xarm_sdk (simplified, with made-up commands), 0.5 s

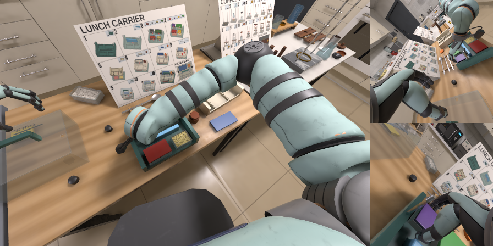R 444 43 44, 0 -2 -100, 96 27 -1, 55, tips 12 4 105, 18 71 105, 4 72 106. L 450 278 213, 0 0 -100, -67 75 0, 57, tips 13 -4 105, 18 -74 105, 4 -74 105. Base. Camera 181 -21 508, 47 -19 -86, -28 -96 6
right.set_servo_cartesian([443.7, 43.3, 43.6, -179.7, 1.0, 105.9])
right.set_gripper_position(582)
right.move_thumb(12.4, 3.6, 104.6)
right.move_index(17.6, 71.0, 105.3)
right.move_middle(4.1, 71.7, 105.6)
left.set_servo_cartesian([450.0, 277.5, 213.2, -179.8, -0.1, -138.2])
left.set_gripper_position(598)
left.move_thumb(12.8, -4.4, 104.6)
left.move_index(17.9, -73.7, 105.4)
left.move_middle(3.5, -73.7, 105.4)
base.move(0.0, 0.0, 0.0)

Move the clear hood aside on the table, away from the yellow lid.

right.set_servo_cartesian([444.0, 33.4, 66.3, -179.6, 1.0, 106.9])
right.set_gripper_position(557)
right.move_thumb(12.4, 6.3, 104.6)
right.move_index(17.5, 72.9, 105.3)
right.move_middle(3.1, 72.6, 104.9)
left.set_servo_cartesian([449.7, 287.3, 210.3, -179.8, -0.3, -131.9])
left.set_gripper_position(381)
left.move_thumb(12.9, -13.6, 104.6)
left.move_index(17.9, -65.2, 105.4)
left.move_middle(3.6, -65.4, 105.4)
base.move(0.1, 0.2, 0.0)
